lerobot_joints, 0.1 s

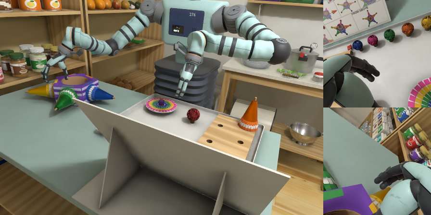R joints 37 31 -4 83 43 -100 65, 591 -364 115, 0 0 -100, 89 -45 0, 65, tips 12 0 104, 18 78 106, 3 78 105. L joints 53 59 -58 129 81 -104 141, 406 147 140, -11 -33 -94, -88 -40 24, 65, tips 13 -1 104, 18 -78 106, 3 -78 105. Torso joints 332. Base. Camera 1159 483 470, -78 -43 -45, -50 86 6
{"right_j1.pos": 36.9, "right_j2.pos": 30.9, "right_j3.pos": -4.3, "right_j4.pos": 82.5, "right_j5.pos": 43.0, "right_j6.pos": -100.5, "right_j7.pos": 65.5, "right_grip.pos": 81, "right_thumb_x.pos": 12.4, "right_thumb_y.pos": 0.3, "right_thumb_z.pos": 104.5, "right_index_x.pos": 18.1, "right_index_y.pos": 78.1, "right_index_z.pos": 105.6, "right_middle_x.pos": 3.0, "right_middle_y.pos": 78.3, "right_middle_z.pos": 105.4, "left_j1.pos": 53.5, "left_j2.pos": 58.7, "left_j3.pos": -57.7, "left_j4.pos": 129.0, "left_j5.pos": 80.7, "left_j6.pos": -104.1, "left_j7.pos": 140.9, "left_grip.pos": 81, "left_thumb_x.pos": 12.7, "left_thumb_y.pos": -0.5, "left_thumb_z.pos": 104.4, "left_index_x.pos": 17.5, "left_index_y.pos": -78.2, "left_index_z.pos": 105.6, "left_middle_x.pos": 3.3, "left_middle_y.pos": -78.0, "left_middle_z.pos": 105.1, "t1.pos": 332.1, "forward.pos": 0.0, "left.pos": 0.0, "turn_left.pos": 0.0}

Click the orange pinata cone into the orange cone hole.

{"right_j1.pos": 36.6, "right_j2.pos": 32.4, "right_j3.pos": -5.3, "right_j4.pos": 82.4, "right_j5.pos": 47.2, "right_j6.pos": -95.9, "right_j7.pos": 56.4, "right_grip.pos": 81, "right_thumb_x.pos": 12.5, "right_thumb_y.pos": 1.2, "right_thumb_z.pos": 104.3, "right_index_x.pos": 18.1, "right_index_y.pos": 78.1, "right_index_z.pos": 105.6, "right_middle_x.pos": 3.0, "right_middle_y.pos": 78.5, "right_middle_z.pos": 105.6, "left_j1.pos": 56.4, "left_j2.pos": 65.5, "left_j3.pos": -59.3, "left_j4.pos": 132.0, "left_j5.pos": 87.7, "left_j6.pos": -110.1, "left_j7.pos": 140.5, "left_grip.pos": 81, "left_thumb_x.pos": 12.0, "left_thumb_y.pos": -1.0, "left_thumb_z.pos": 104.3, "left_index_x.pos": 17.5, "left_index_y.pos": -77.9, "left_index_z.pos": 105.5, "left_middle_x.pos": 3.3, "left_middle_y.pos": -77.7, "left_middle_z.pos": 105.1, "t1.pos": 332.1, "forward.pos": 0.0, "left.pos": 0.0, "turn_left.pos": 0.0}
